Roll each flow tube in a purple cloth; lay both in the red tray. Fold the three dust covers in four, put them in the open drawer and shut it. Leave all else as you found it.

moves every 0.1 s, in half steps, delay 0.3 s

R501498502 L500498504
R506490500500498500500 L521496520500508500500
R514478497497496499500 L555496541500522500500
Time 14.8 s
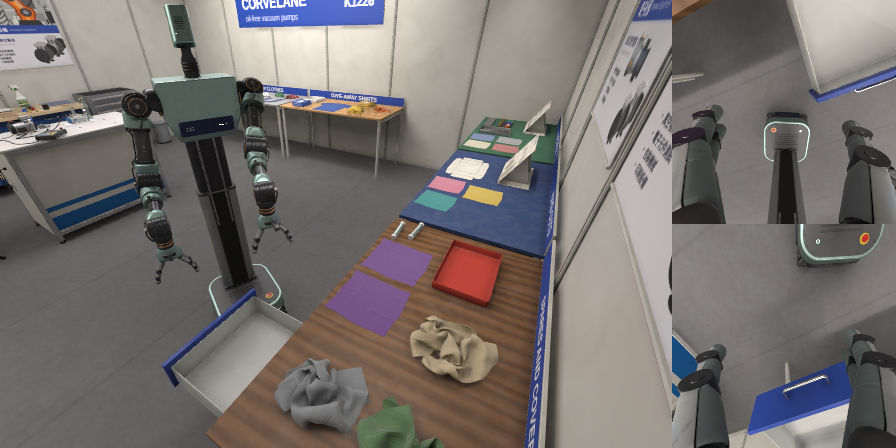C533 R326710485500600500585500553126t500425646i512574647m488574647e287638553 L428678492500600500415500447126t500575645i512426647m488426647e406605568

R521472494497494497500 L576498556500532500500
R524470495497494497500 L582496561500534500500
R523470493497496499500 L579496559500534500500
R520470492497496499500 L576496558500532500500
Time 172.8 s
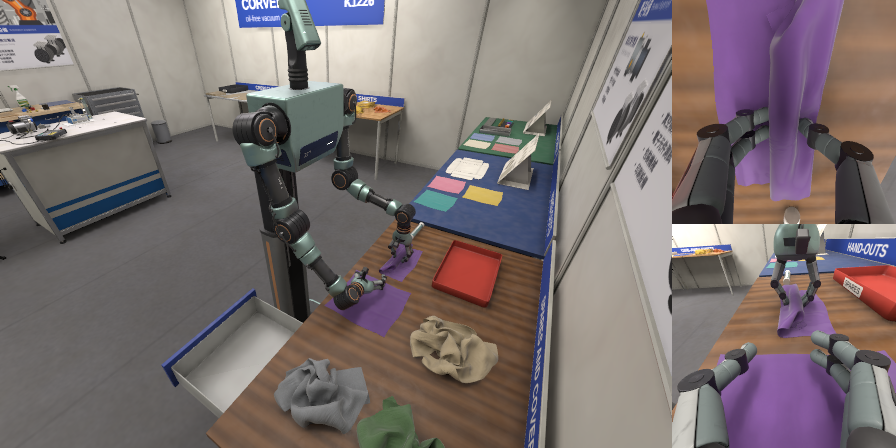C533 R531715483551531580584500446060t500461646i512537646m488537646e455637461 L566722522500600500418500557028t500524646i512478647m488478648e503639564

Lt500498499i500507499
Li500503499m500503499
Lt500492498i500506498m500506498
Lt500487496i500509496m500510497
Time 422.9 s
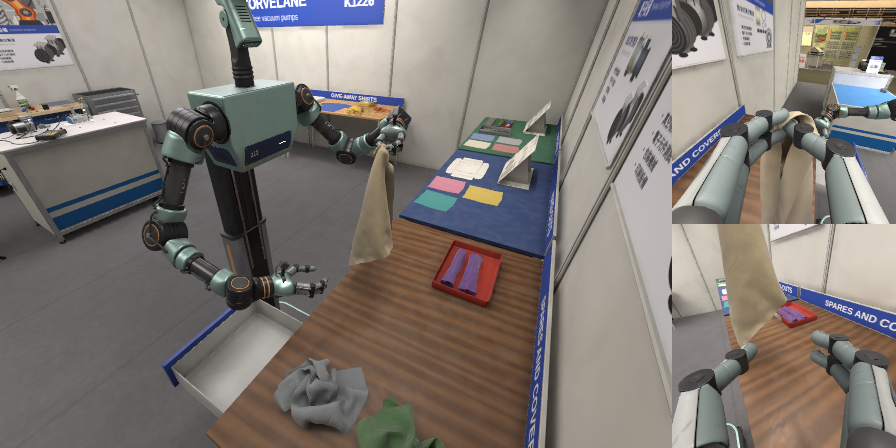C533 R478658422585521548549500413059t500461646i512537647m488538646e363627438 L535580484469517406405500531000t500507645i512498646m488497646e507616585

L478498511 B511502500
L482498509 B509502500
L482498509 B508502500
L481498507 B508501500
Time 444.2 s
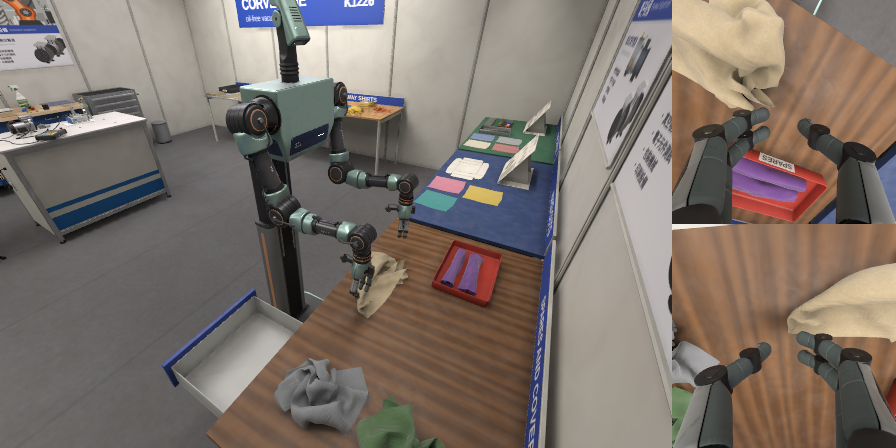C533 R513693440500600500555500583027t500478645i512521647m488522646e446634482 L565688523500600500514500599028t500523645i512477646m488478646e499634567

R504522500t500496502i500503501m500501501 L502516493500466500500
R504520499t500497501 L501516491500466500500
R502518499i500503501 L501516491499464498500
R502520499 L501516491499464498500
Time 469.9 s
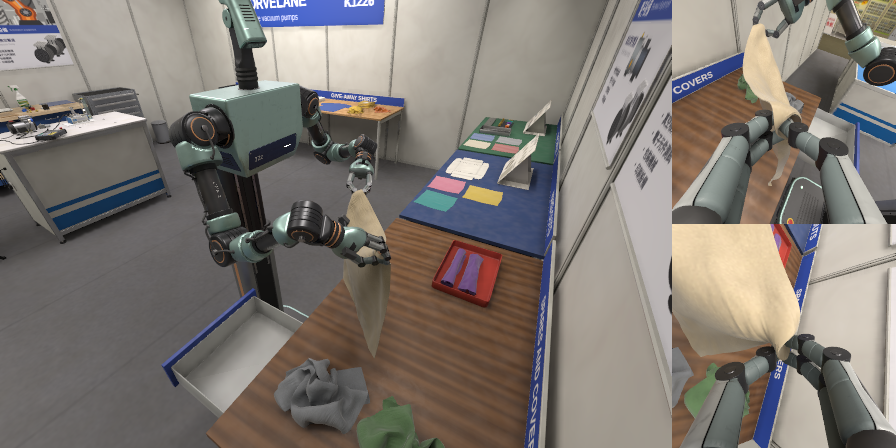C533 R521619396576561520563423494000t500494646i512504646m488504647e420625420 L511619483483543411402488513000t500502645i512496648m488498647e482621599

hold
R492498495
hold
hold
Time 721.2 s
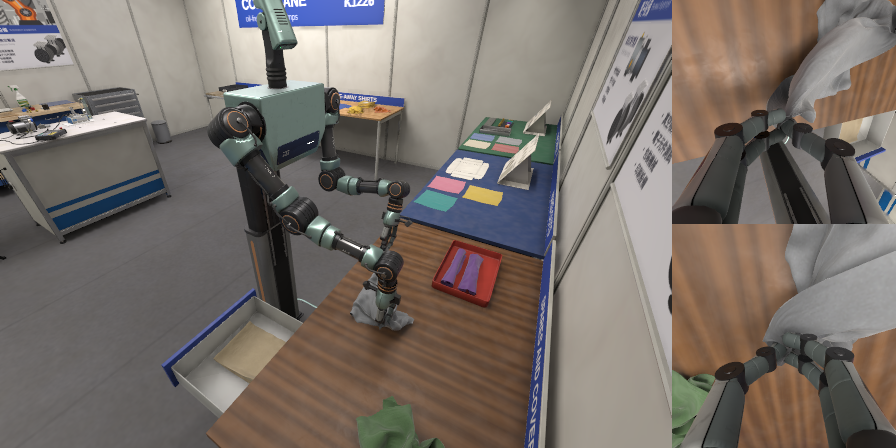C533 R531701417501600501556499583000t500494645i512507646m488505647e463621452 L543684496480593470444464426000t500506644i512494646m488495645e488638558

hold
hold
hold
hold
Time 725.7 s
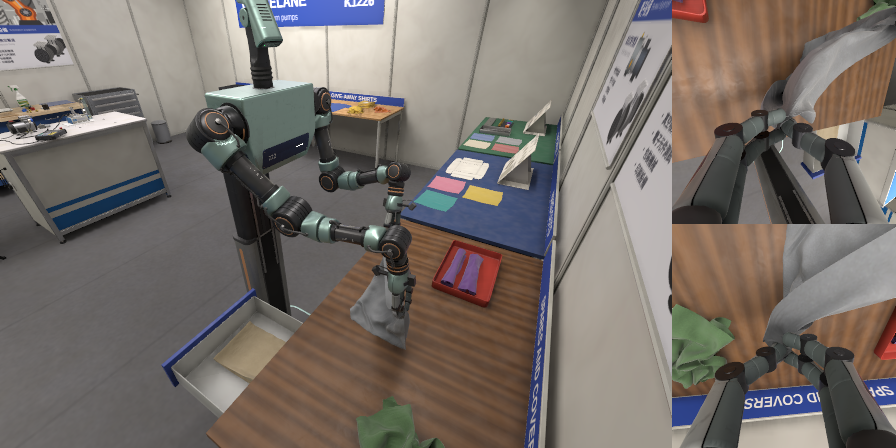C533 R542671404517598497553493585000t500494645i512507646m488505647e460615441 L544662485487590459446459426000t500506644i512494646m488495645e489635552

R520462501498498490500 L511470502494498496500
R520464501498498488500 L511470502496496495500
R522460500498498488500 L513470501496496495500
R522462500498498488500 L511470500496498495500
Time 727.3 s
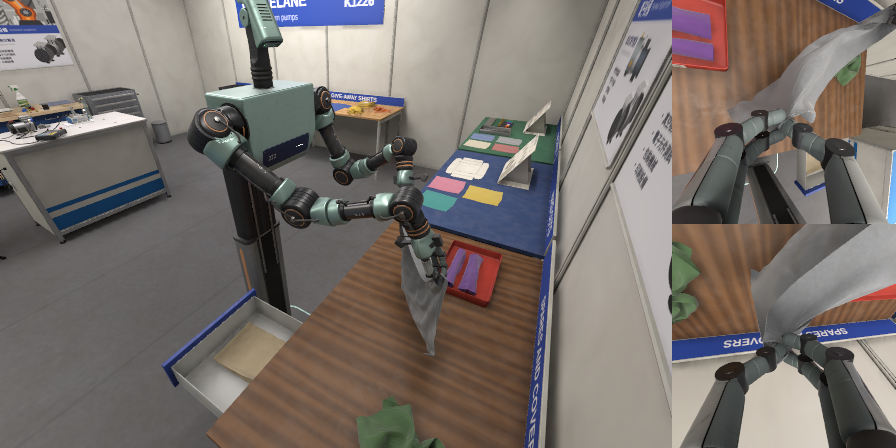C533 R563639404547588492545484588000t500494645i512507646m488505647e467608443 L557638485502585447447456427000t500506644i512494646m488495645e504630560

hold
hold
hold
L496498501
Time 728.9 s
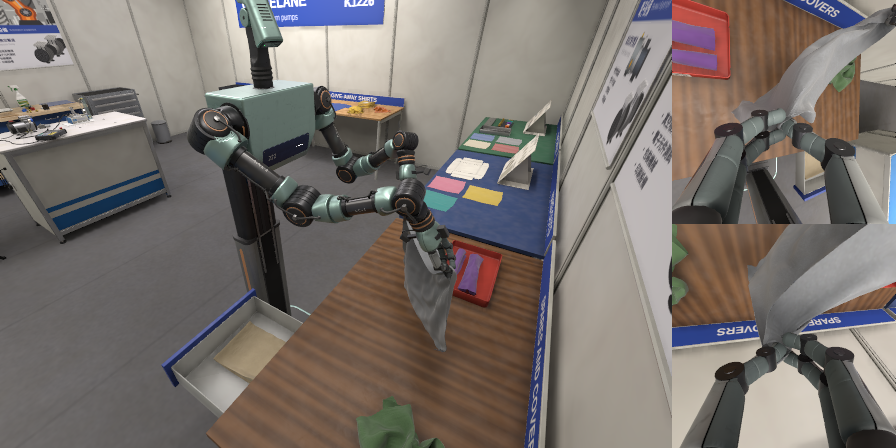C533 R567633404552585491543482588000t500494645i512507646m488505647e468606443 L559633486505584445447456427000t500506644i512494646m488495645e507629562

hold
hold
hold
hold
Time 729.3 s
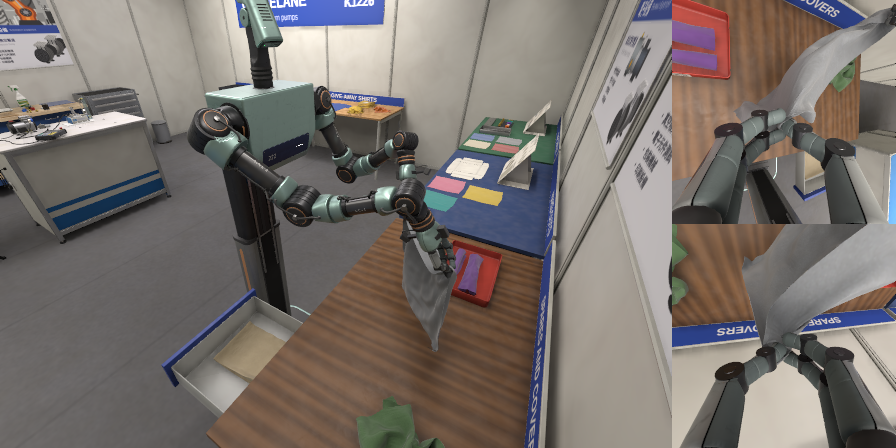C533 R567633404552585491543482588000t500494645i512507646m488505647e468606443 L559633486505584445447456427000t500506644i512494646m488495645e507629562

hold
hold
hold
hold
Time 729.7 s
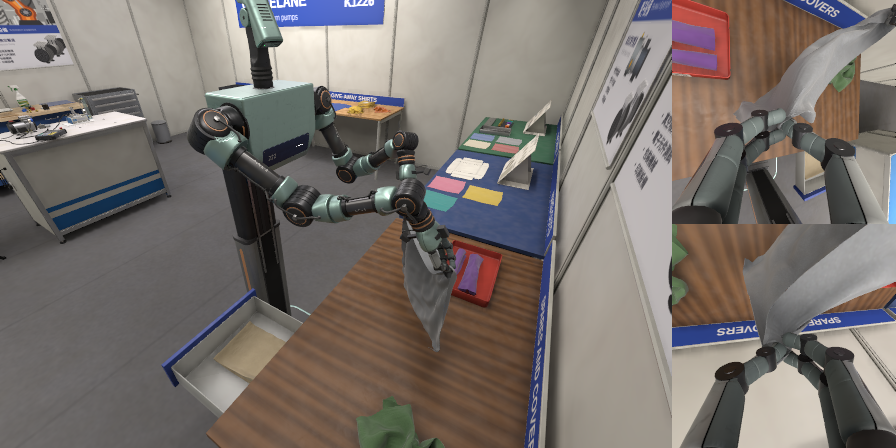C533 R567633404552585491543482588000t500494645i512507646m488505647e468606443 L559633486505584445447456428000t500506644i512494646m488495645e507629562

hold
hold
hold
hold
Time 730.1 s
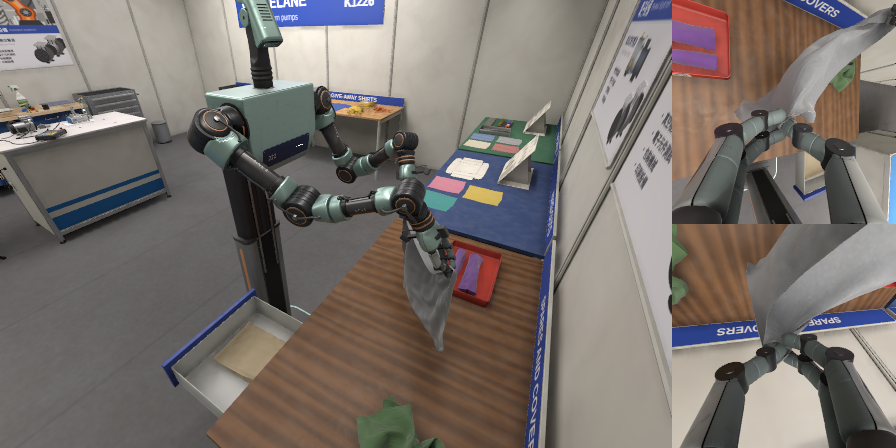C533 R567633404552585491543482588000t500494645i512507646m488505647e468606443 L559633486505584445447456427000t500506644i512494646m488495645e507629562

hold
hold
hold
hold
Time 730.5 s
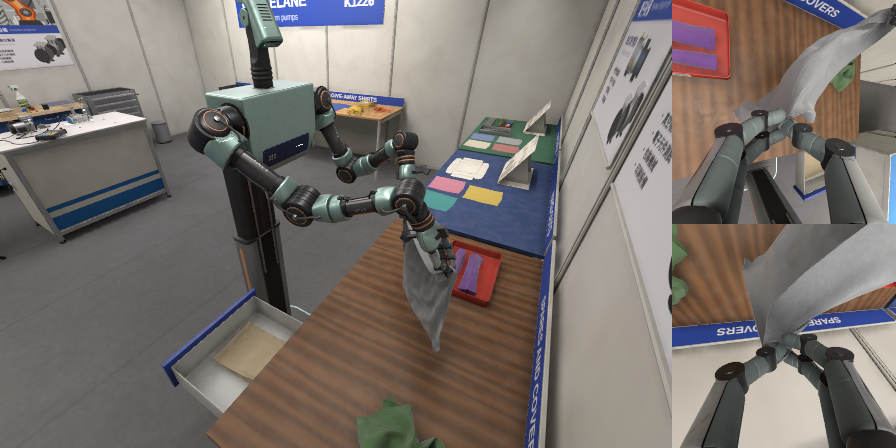C533 R567633404552585491543482588000t500494645i512507646m488505647e468606443 L559633486505584445447456427000t500506644i512494646m488495645e507629562

hold
hold
hold
hold
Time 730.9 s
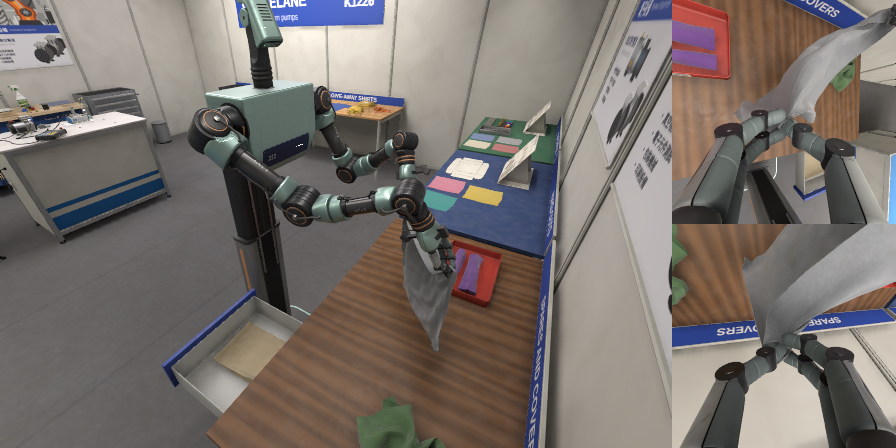C533 R567633404552585491543482588000t500494645i512507646m488505647e468606443 L559633486505584445447456427000t500506644i512494646m488495645e507629562

hold
hold
hold
hold
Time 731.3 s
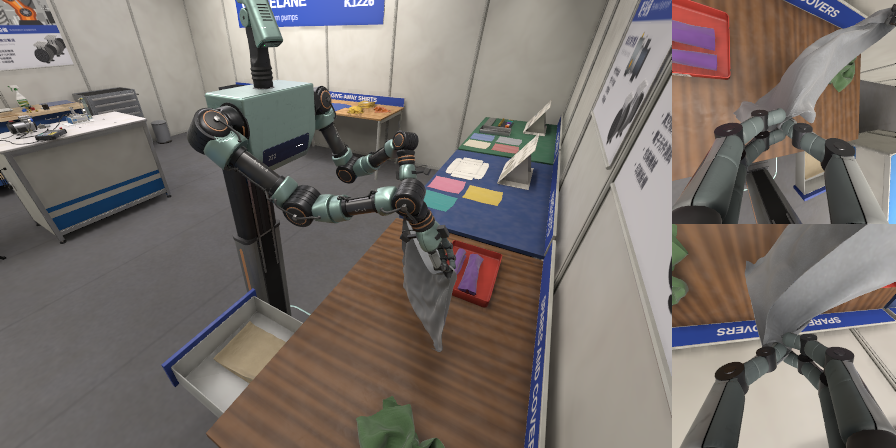C533 R567633404552585491543482588000t500494645i512507646m488505647e468606443 L559633486505584445447456427000t500506644i512494646m488495645e507629562

R489510498500500504500 L489510498502500499500
R483522494501500508500 L481522496504500500500
R480528493502500510500 L479526495504498500500
R480526493502500510500 L478526493506500500500
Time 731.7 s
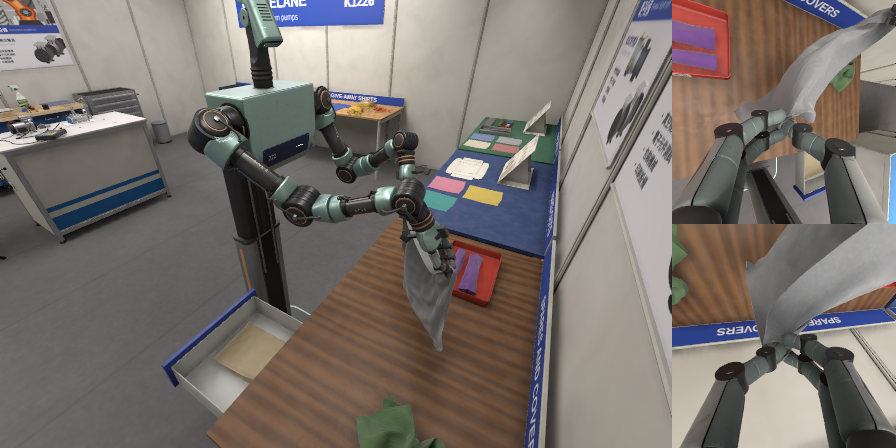C533 R567633404552585491543482588000t500494645i512507646m488505647e468606443 L559633486505584446447456427000t500506644i512494646m488495645e507629562

R480526493502500510500 L479524495
R478528493502500510500 L477526496504500500500
R474526495502500510500 L473526498
R471524496502500510500 L471524496503500503500
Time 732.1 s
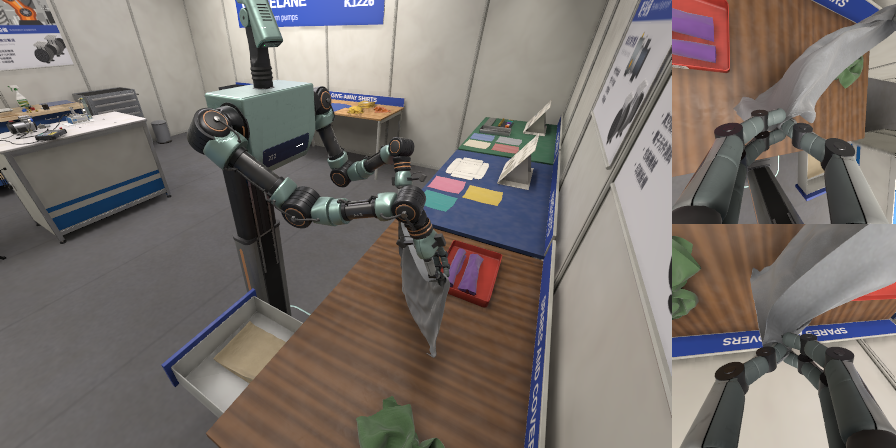C533 R563639402545589492545485588000t500494645i512507646m488505647e467607441 L555640484505586449447459426000t500506644i512494646m488495645e501632558

R469524497502500510500 L469524497502502506500
R469524497502500510500 L469524497502502506500
R469524497502500510500 L469526497502502506500
R469524497502500512500 L470526499502500506500
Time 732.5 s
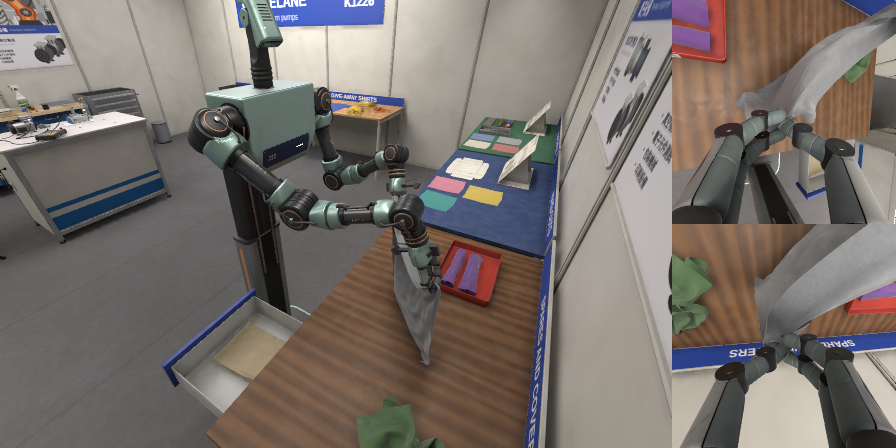C533 R558646401538592494546487588000t500494645i512507646m488505647e466608440 L550646484503587451448460425000t500506644i512494646m488495645e493634555

R471524496502500512500 L470526499502500506500
R471524498502500510500 L469524497501502504500
R470526499500500511500 L469524497501502504500
R469524497500500511500 L469524497502502506500
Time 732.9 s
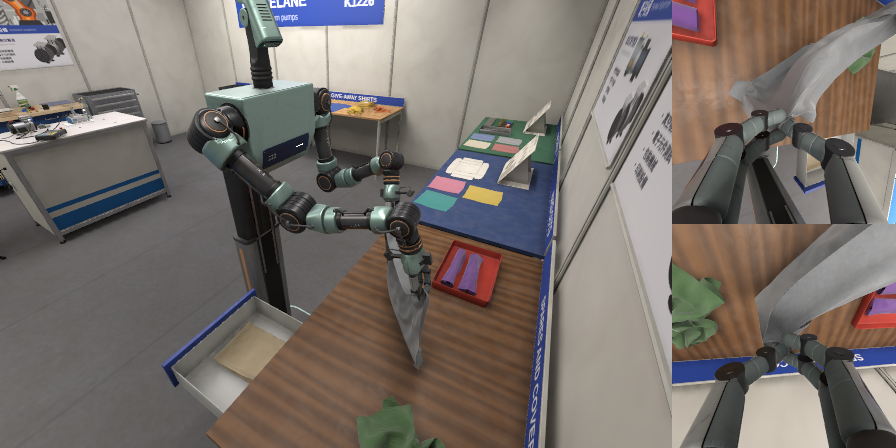C533 R551652400530595495547490588000t500494645i512507646m488505647e464610439 L543652483499588452449459425000t500506644i512494646m488495645e486635553

R467526498502500512500 L467528498501502508500
R467528498502500512500 L469528497499502509500
R469528497502500510500 L469530497498502511500
R471526496502500510500 L469528497498502511500
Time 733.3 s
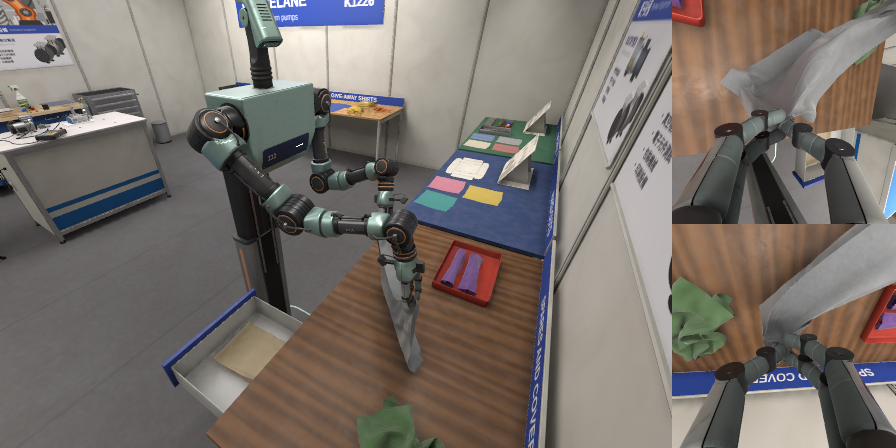C533 R545658400522597496548493588000t500494645i512507646m488505647e462612439 L536658482495588453450457425000t500506644i512494646m488495645e479636551

R470528499502500510500 L470528499497502510500
R467530498502500512500 L470530499497504510500
R467530498501500513500 L469530497498504511500
R471526496500500511500 L469528497498502511500
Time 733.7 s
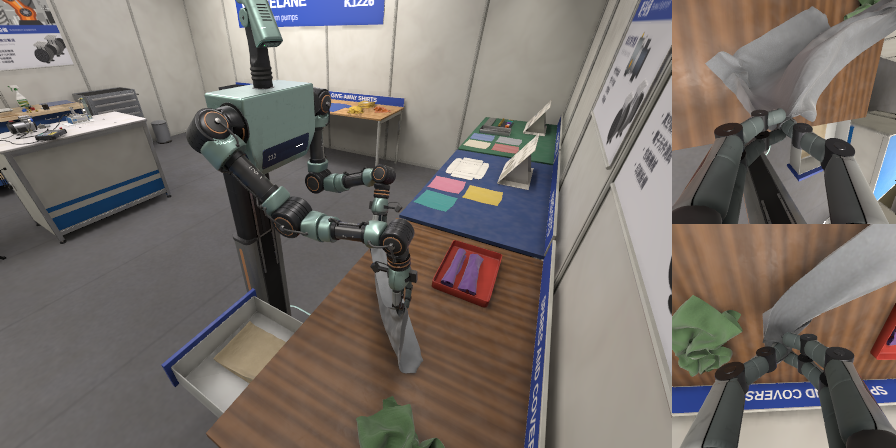C533 R538665399514599498548495588000t500494645i512507646m488505647e460613438 L530665481487587453452452426000t500506644i512494646m488495645e474636551

R471528498501500508500 L471528498500502511500
R475526497502500506500 L476528499499502509500
R476528499501500504500 L476530499499502509500
R476530499500500504500 L476530499500502511500
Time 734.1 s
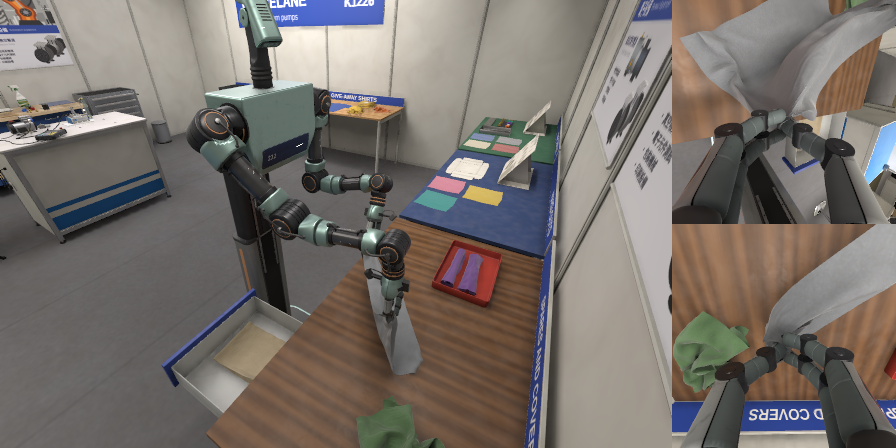C533 R532672398505600499548499588000t500494645i512507646m488505647e459615437 L523672481478585452455448428000t500506644i512494646m488495645e470636552

R476528499500500504500 L478528498499502509500
R478524498 L480524499500502506500
R485516499501500502500 L486516501500502504500
hold
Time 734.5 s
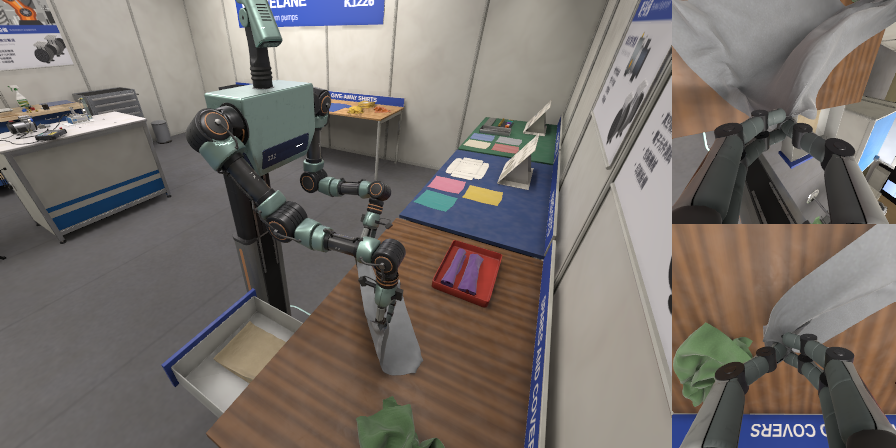C533 R527678398501600500548500588000t500494645i512507646m488505647e456616437 L518678480471583452458444429000t500506644i512494646m488496645e469636552

hold
hold
hold
hold
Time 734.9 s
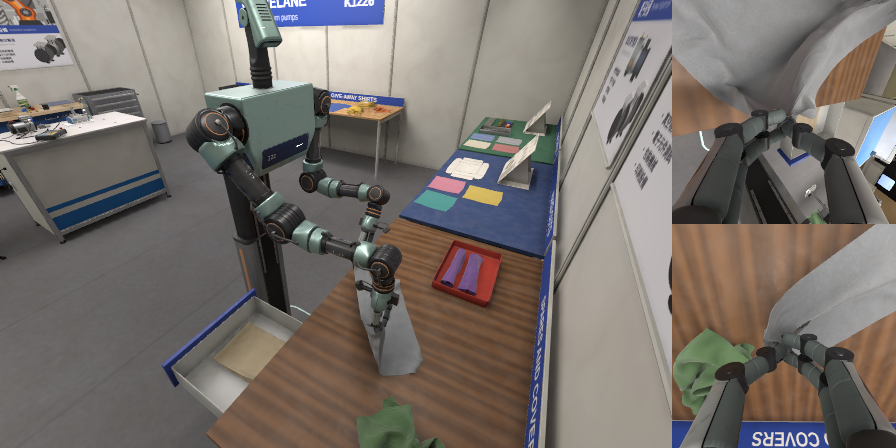C533 R524681397500600500548500587000t500494645i512507646m488505647e455618437 L516682480468582452459443429000t500506644i512494646m488496645e468636552

R499496503
hold
L498498501
R499498503
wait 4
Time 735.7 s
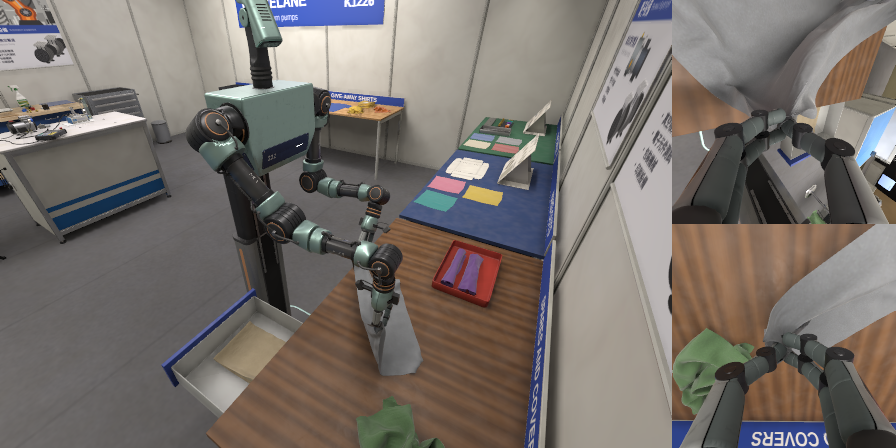C533 R525681397500600500548500587000t500494645i512507646m488505647e455617437 L516681480469582452458443429000t500506644i512494646m488496645e468636552

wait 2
R504508500499500498500 L505510502499498496500
R511520502499500496500 L514520503496496491500
R514524503499500496500 L519524504497496486500
R514524503500500494500 L519524504497496486500
R519520504499500492500 L521522505497496486500
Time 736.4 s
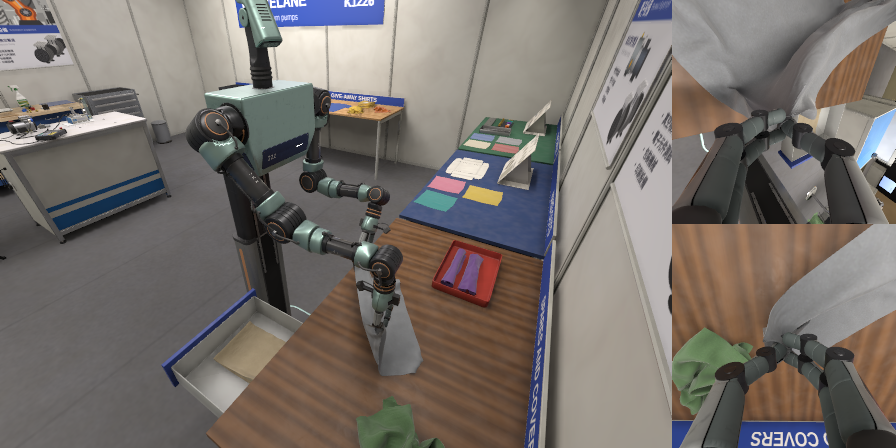C533 R526683397501600500548500587000t500494645i512507646m488505647e455617437 L517683480471582451458443429000t500506644i512494646m488496645e468636552

R523520504498500490500 L528520506496496484500
R526518505498500488500 L530520505496496484500
R526518505498500488500 L532520505498496484500
R526518505498500490500 L530518505499494486500
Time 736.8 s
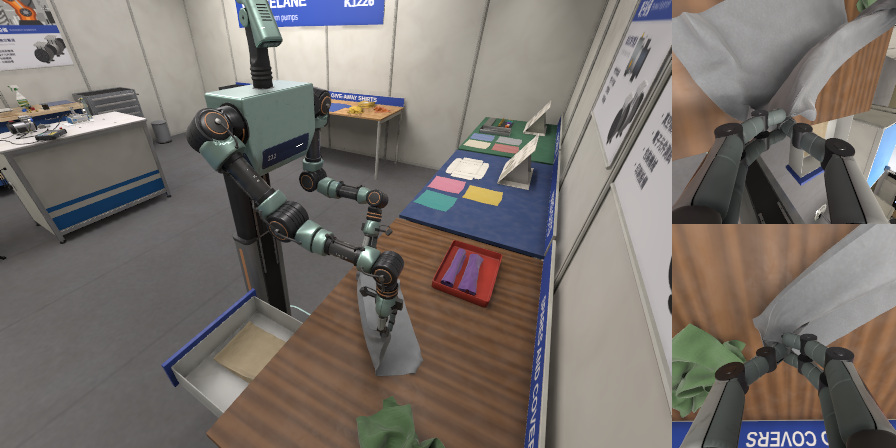C533 R530688398506600499548498587000t500494645i512507646m488505647e457615436 L522688481481583448454446429000t500506644i512494646m488496645e467636555

R525518503498500490500 L528516506499496486500
R513508501 L517510504498498490500
R503500501 L504502500
hold
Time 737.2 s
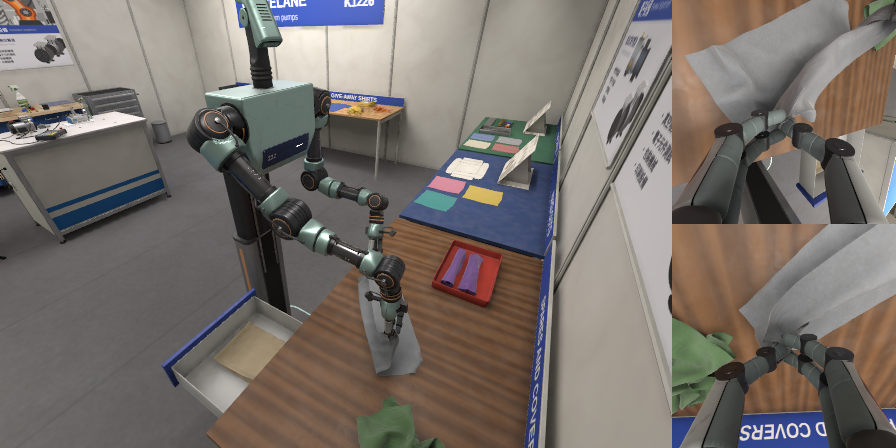C533 R536693399513599498548496588000t500494645i512507646m488505647e460613435 L530693482492584447451450429000t500506644i512494646m488495645e469636557

hold
hold
hold
hold
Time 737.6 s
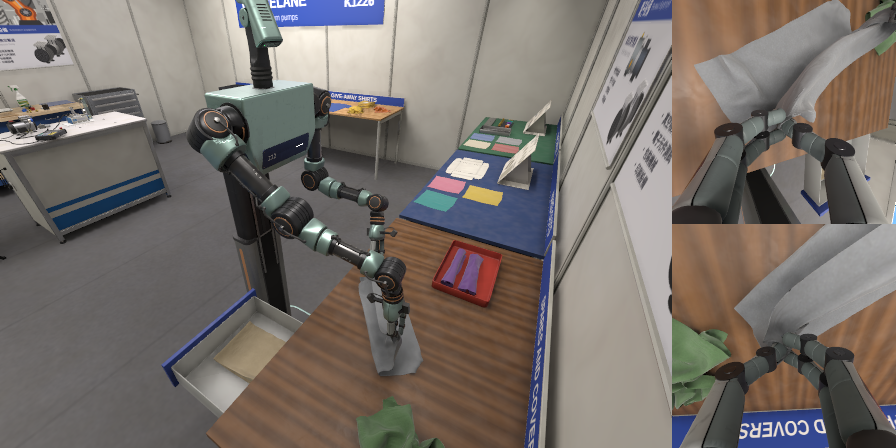C533 R538694399515599497548495588000t500494645i512507646m488505647e461611434 L532694482495584446450451429000t500506644i512494646m488495645e469636558

L497498499
hold
hold
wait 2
L498496501
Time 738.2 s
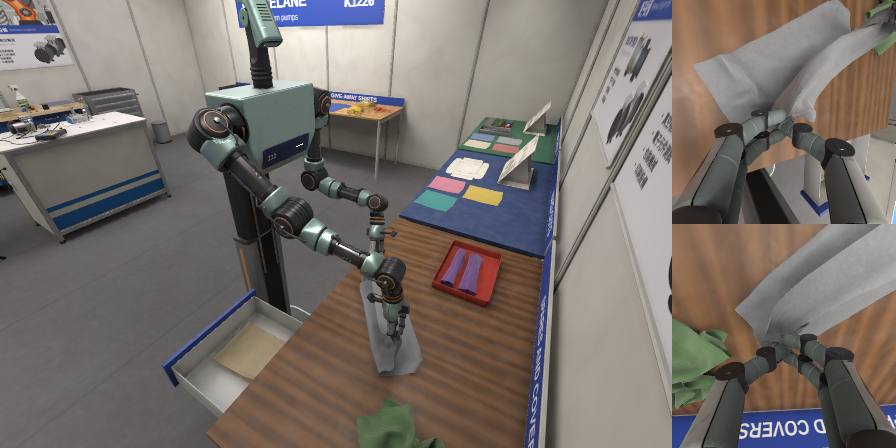C533 R538694399515599497548495588000t500494645i512507646m488505647e461612434 L531694482495584446450451429000t500506644i512494646m488495645e469636558

Re498508501 Le502506499
R496496501e497518503
Re495522504 Le502516499
Re497524503 Le502518499
Re497528503 Le502524499
Re497532503 Le502528499
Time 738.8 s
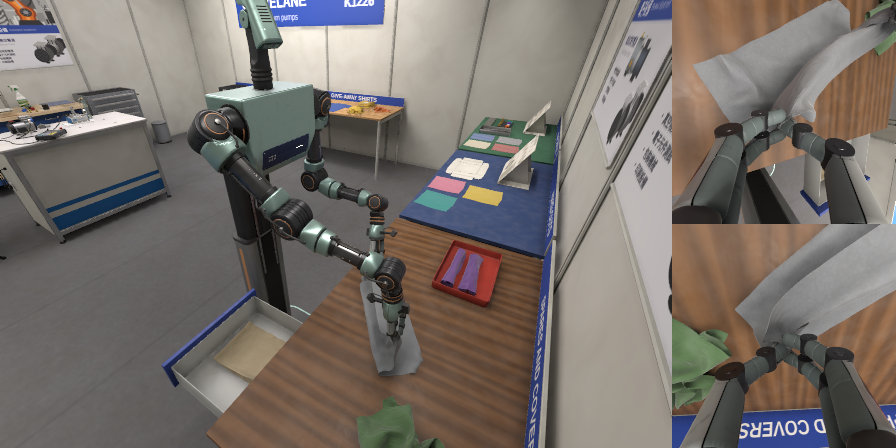C533 R538694399515599497548495588000t500494645i512507646m488505647e460614435 L531694482495584446450451429000t500506644i512494646m488495645e469638558

Re497534503 Le502530499
Re498536505 Le504534499
R498496501e500538504 L498496501e504536499
Re499540503 Le506538498
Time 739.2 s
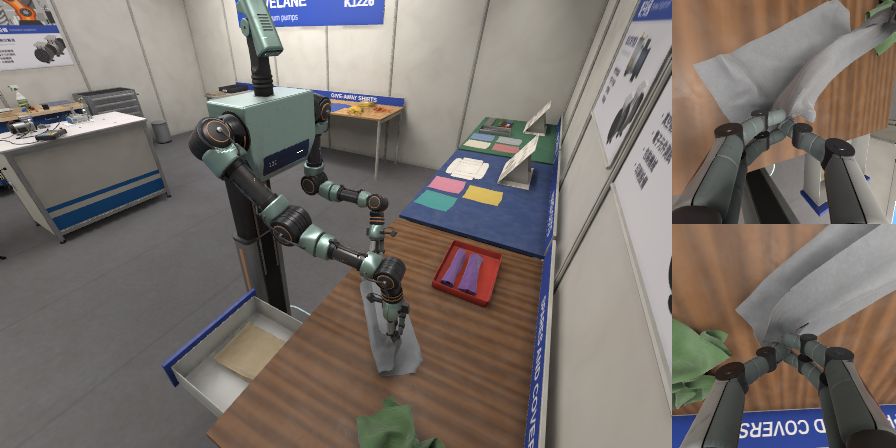C533 R538694399515599497548495587000t500494645i512507646m488505647e459620436 L531694482495584446450451429000t500506644i512494646m488495645e468643558

Re501540502 Le505540496
Re501540502 Le507540495
Re503540501 Le509542495
Re504538500 Le509542495
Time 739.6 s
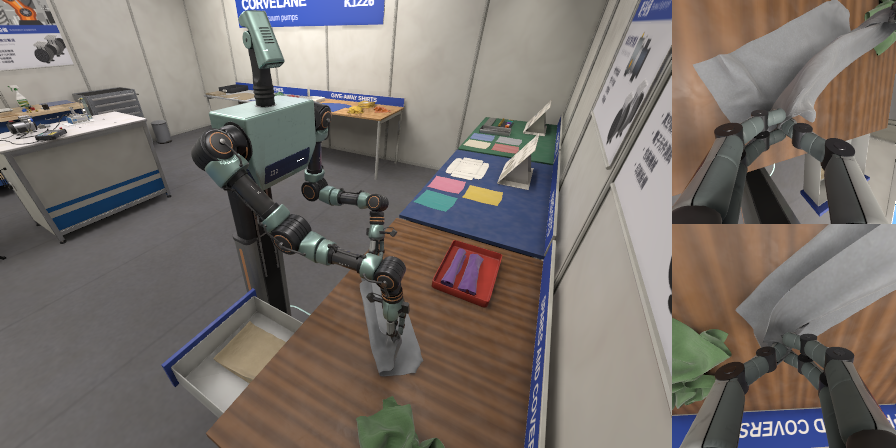C533 R538694399515599497548495588000t500494645i512507646m488505647e458629438 L531694482495584446450451429000t500506644i512494646m488495645e468651558

Re504536500 Le510542494
Re506536500 Le510542494
Re506536498 Le512542493
Re506536498 Le513542490
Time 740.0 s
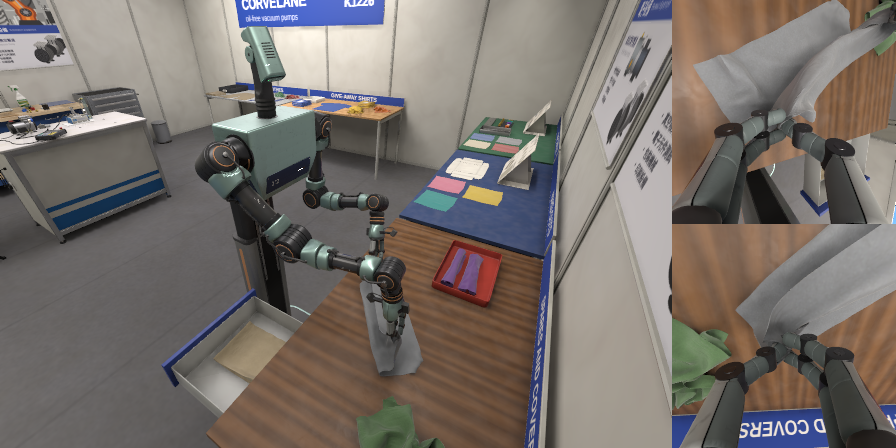C533 R538694399515599497548495588000t500494645i512507646m488505647e459639439 L531694482495584446450451429000t500506644i512494646m488495645e469660557

Re507534497 Le515542490
Re507532497 Le515540490
Re507532497 L498500501e515542490
Re507532497 Le517540489
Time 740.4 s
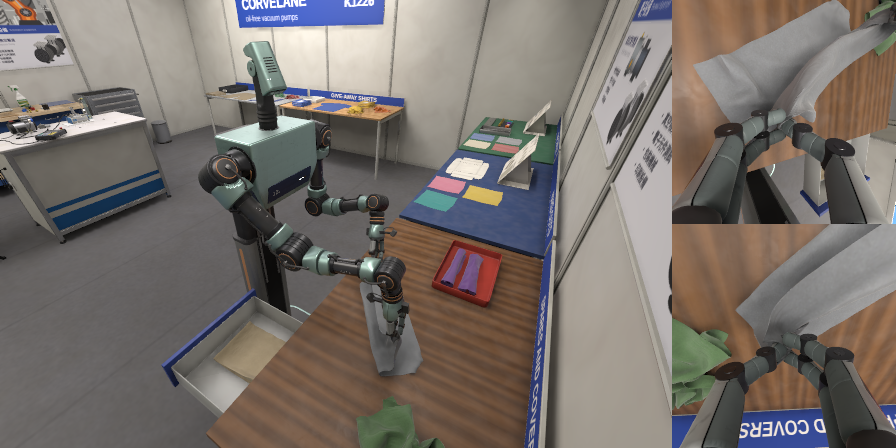C533 R538694399515599497548495588000t500494645i512507646m488505647e459647439 L531694482495584446450451429000t500506644i512494646m488495645e471669555

Re507526497 Le515534490
R498498501e507520495 Le514526492
Re505516496 Le512522493
R498500501e505514496 Le510518494
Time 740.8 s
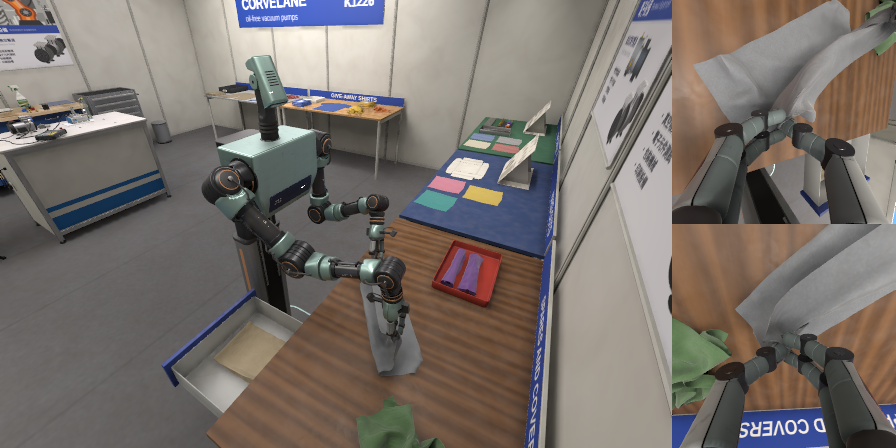C533 R538694399515599497548495588000t500494645i512507646m488505647e461655438 L531694482495584446450451429000t500506644i512494646m488495645e474678553

Re503510497 L498500501
hold
hold
hold
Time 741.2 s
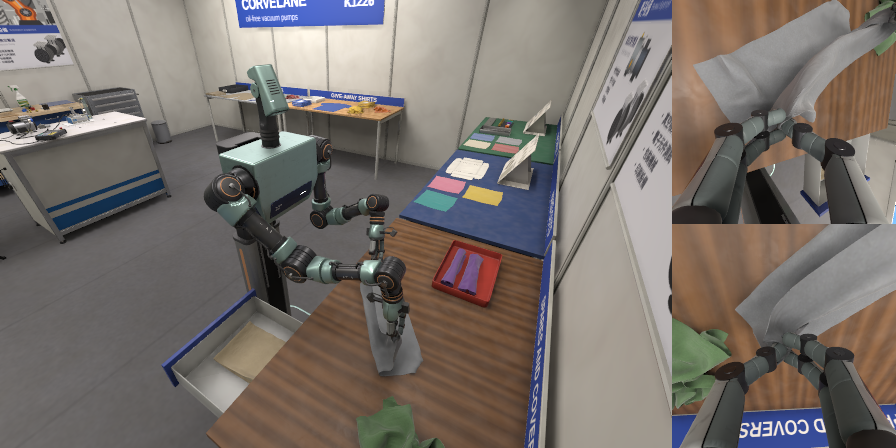C533 R538694399515599497548495588000t500494645i512507646m488505647e462659438 L531694482495584446450451429000t500506644i512494646m488495645e476683552

hold
R504510500 L506510500504500500500
R512520498501500502500 L516518496508500499500
R516522496 L519522495510500498500
